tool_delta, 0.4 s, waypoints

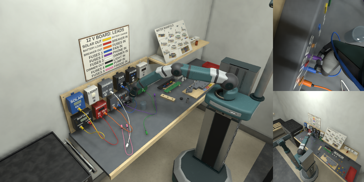R -116 1058 1315, -80 59 -16, 50 78 39, 1, tips 14 36 106, 19 57 108, 7 46 62. Base. Camera 1951, 0 57 82, 100 0 0

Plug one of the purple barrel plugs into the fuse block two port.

R509493505506507502499t506515492i503485492m500500500 B500500499
